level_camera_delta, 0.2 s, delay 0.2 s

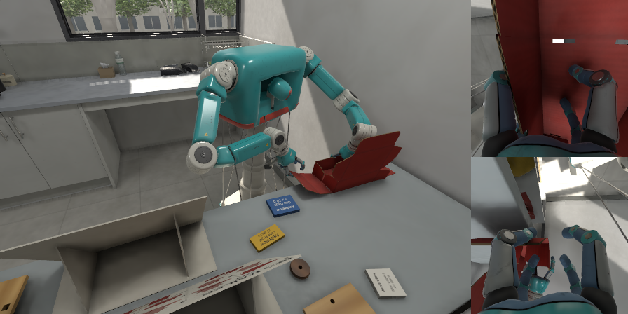R 258 574 746, 53 83 17, 33 -39 86, 55, tips 0 -35 123, 34 0 123, 0 34 123, -34 0 123. L 504 609 809, -5 97 24, 91 15 -40, 79, tips 0 47 123, 48 0 123, 0 -46 123, -34 0 122. Base. Camera 630, 0 57 82, 100 0 0

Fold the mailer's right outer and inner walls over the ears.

R531451511500500500499t500500499i500500500m500500500r500500500 L497511505503500504498t500497501i499500500m500500500r496500501 B500500500
